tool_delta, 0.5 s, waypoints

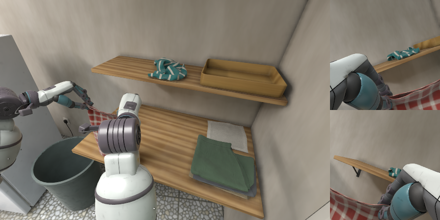R -131 367 496, -15 79 60, 19 -57 80, 0, tips 21 47 154, 31 65 156, 6 64 156. L -328 367 565, 51 77 37, -34 58 -74, 0, tips 23 -47 155, 31 -64 155, 6 -61 154. Base. Camera 1504, 1 57 82, 100 -2 0

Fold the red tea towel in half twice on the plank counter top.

R501502497501500500500t502523492i498483494m501492496 L501498497499500500500t501475491i498515494m500505497 B500500500
